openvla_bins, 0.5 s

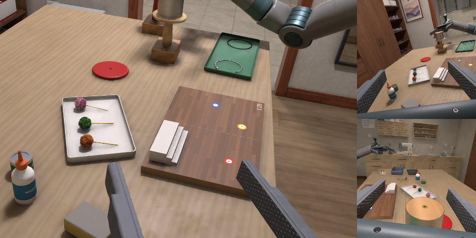R -12 -310 948, -34 55 -76, -94 -20 28, 128. L 7 57 379, -31 -50 81, 93 3 37, 128. Camera 460, 11 -83 -55

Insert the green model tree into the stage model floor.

124 129 129 128 128 127 255 115 120 145 122 124 99 223
